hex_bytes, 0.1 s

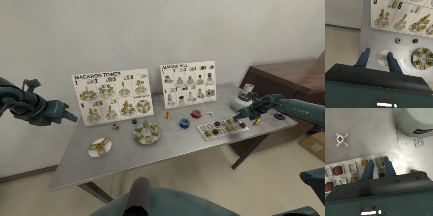R 461 465 475, -11 90 43, 96 -1 26, 30. L -385 311 305, -8 88 46, 99 0 16, 49. Base. Camera 503, 0 63 77, 100 0 0

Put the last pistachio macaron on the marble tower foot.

7F9801809800800800BA88008008008008008008D7800800800
